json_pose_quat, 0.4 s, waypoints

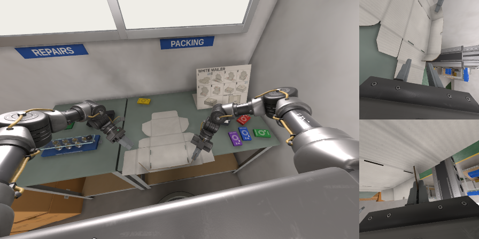R 351 -137 51, -51 51 -69, -65 -76 -9, 2. L 468 209 88, -53 -62 -58, -75 2 66, 40. Base. Head -10 52. Camera 124 -13 714, 60 -11 -79, -18 -98 0
{"right": {"position": [0.351, -0.137, 0.051], "rotation": [0.173, -0.870, 0.302, 0.351], "gripper": 0.002}, "left": {"position": [0.468, 0.209, 0.088], "rotation": [0.456, 0.699, -0.551, -0.016], "gripper": 0.040}, "base": [0.000, 0.000, 0.000], "head": [-0.176, 0.909]}

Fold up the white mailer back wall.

{"right": {"position": [0.348, -0.136, 0.049], "rotation": [0.182, -0.882, 0.296, 0.320], "gripper": 0.000}, "left": {"position": [0.486, 0.210, 0.074], "rotation": [0.466, 0.769, -0.431, -0.078]}}
